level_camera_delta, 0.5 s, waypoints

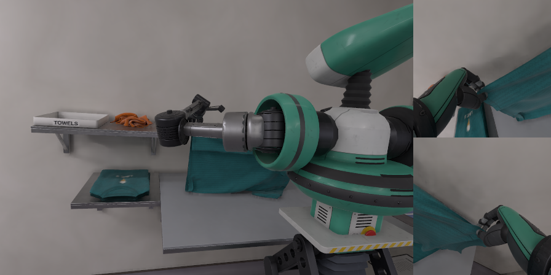R 558 197 1264, -6 97 25, -22 -26 94, 1, tips 18 43 122, 23 59 126, 5 59 125, -13 53 122, -28 55 109. L -39 195 1137, -6 96 27, 20 28 -94, 0, tips 17 -43 122, 21 -58 125, 5 -57 125, -12 -52 122, -28 -54 109. Base. Camera 1354, 2 19 98, 100 -9 0

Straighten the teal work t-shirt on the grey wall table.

R530357377501500501499t501526486i497480492m500491496r500500500l500500500 L529358374502500501500t502475487i499519492m500508496r500499500l500500500 B500500500
